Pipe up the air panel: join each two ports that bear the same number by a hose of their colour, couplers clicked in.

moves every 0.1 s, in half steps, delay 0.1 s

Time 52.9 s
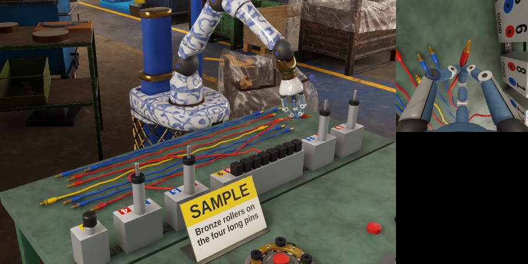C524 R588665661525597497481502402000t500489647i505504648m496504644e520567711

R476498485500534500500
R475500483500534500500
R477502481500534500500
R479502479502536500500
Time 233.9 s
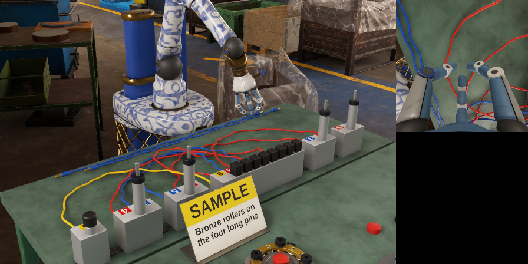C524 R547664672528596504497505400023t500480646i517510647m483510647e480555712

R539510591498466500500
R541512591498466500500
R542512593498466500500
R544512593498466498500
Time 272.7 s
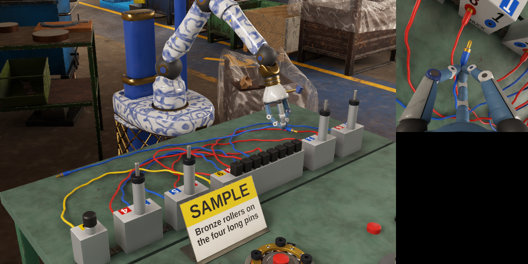C524 R573668643524594476419505441000t500489648i506504649m498504645e508567707

R511538452500516498500
R515538464t500529480i466480467m526482474
R509524480t500533476i462477460m530480468
hold
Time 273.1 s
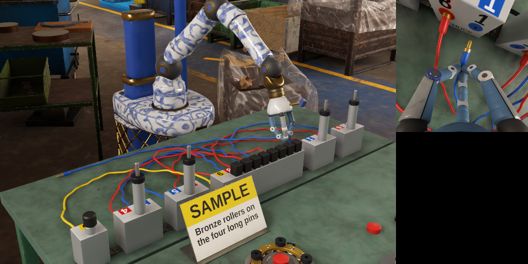C524 R575677632521594473412506452000t500489648i506504649m498504644e516574701

R500498500t500528482i467481470m525483477
Rt500525485i471482474m522485481
hold
R503500495500502498500
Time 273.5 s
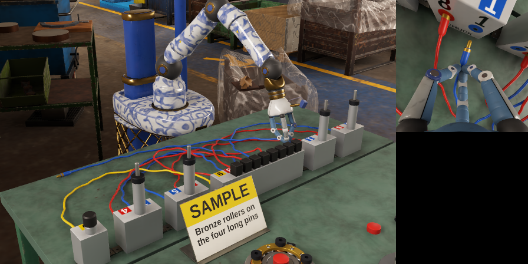C524 R575677632521594473413506452000t500489648i506504649m498504645e516574701

R508500487500506498500
R512502482500506498500
R512502484
R510500486
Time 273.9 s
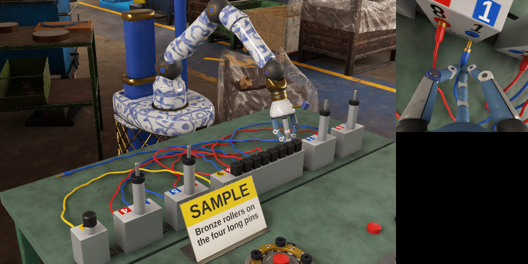C524 R577677629522593472411507455000t500489648i506504649m498504645e518576700

R508498489
R509498491
R507500491
R507500489
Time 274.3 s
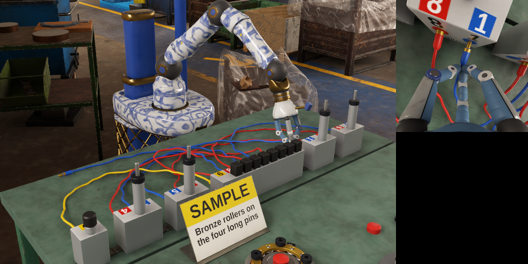C524 R579677627522593472411507455000t500489648i506504649m498504645e519578698

R508500489t500527483i468481471m524483478
R507500489t500531478i464478463m528481471
Rt500535474i461476456m532479465
Rt500538469i458475448m535477458
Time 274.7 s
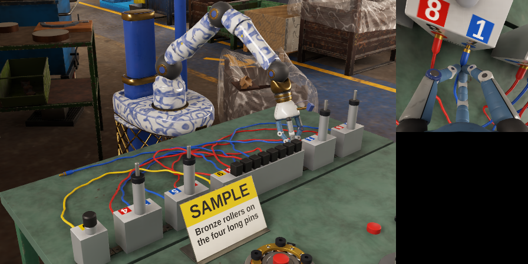C524 R580677625522594472411507455000t500489648i506504648m498504644e520579697

Rt500541465i456474441m538476451
Rt500544460i454473433m540475444
R503500495
R508498489
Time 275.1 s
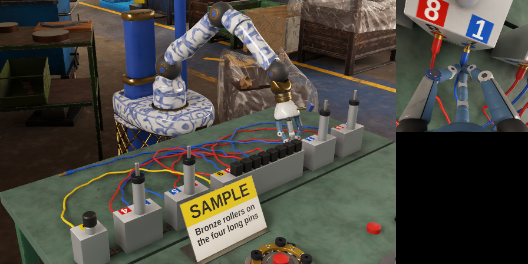C524 R580677625522593472411507455000t500489647i506504648m498504644e520579697

R512498482
R515502478
R517502477
R515498478
